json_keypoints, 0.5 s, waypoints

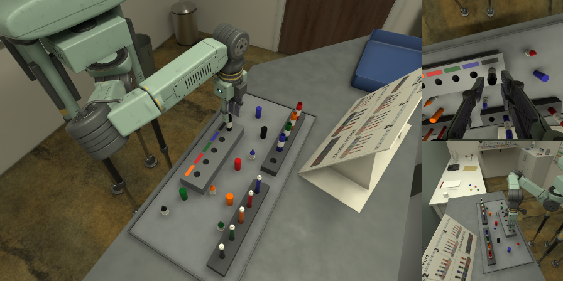R 563 174 122, 0 0 -100, 0 100 0, 32. Base. Camera 934 -261 707, -46 42 -78, 73 69 -5
{"arm": {"points": [563.0, 173.4, 241.7, 562.9, 148.0, 121.6, 562.8, 199.7, 121.8]}, "base": [0.0, 0.0, 0.000]}

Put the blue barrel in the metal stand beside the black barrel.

{"arm": {"points": [655.7, 199.4, 264.7, 655.8, 173.6, 144.7, 655.8, 225.3, 144.8]}, "base": [-0.5, -0.4, 0.000]}
